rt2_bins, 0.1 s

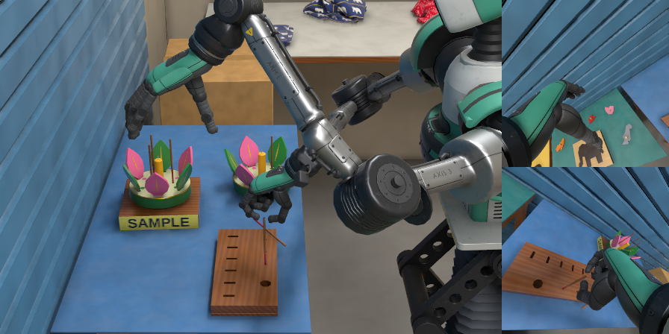R 423 -75 935, 8 -2 -100, 96 -25 8, 7, tips 17 31 106, 18 63 108, 6 43 74, -10 40 66, -21 39 60. L 556 246 1306, 1 0 -100, -100 0 -1, 96, tips 15 12 123, 21 -106 124, 4 -106 125, -13 -107 122, -28 -104 102. Base. Camera 396 1381 1831, 3 -88 -47, -100 -3 -1

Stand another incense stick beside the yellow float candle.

0 129 127 124 128 128 128 236 128 128 128 128 128 128 128 128 128 128 128 128 128 128 128 128 128 128 128 128 128 0 128 128 128 128 128 128 128 128 128 128 128 128 128 128 128 128 128 128
